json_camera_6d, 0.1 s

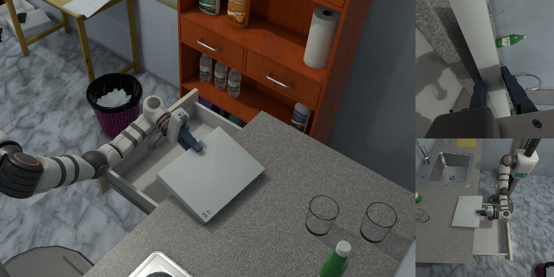R -38 48 1429, 66 70 -28, 21 -53 -82, 32. Camera 2035, 2 -68 -73
{"arm": {"position": [-0.038, 0.048, 1.429], "rotation": [0.726, -0.482, 0.491, 0.206, -0.529, -0.824], "gripper": 0.032}}

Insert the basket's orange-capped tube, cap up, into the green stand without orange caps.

{"arm": {"position": [-0.038, 0.047, 1.427], "rotation": [0.726, -0.482, 0.490, 0.204, -0.529, -0.823], "gripper": 0.032}}
